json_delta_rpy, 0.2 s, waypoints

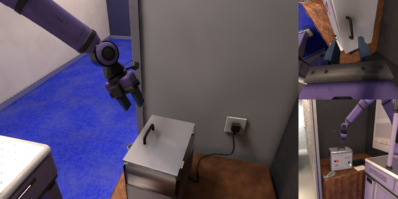R 618 412 387, 44 4 -90, 90 -6 44, 46. Camera 844 -169 775, -24 82 -52, 96 27 -2

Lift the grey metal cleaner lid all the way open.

{"arm": {"position": {"x": 15.8, "y": 0.9, "z": -24.5}, "rotation": {"roll": -3.3, "pitch": -1.3, "yaw": -3.0}}}
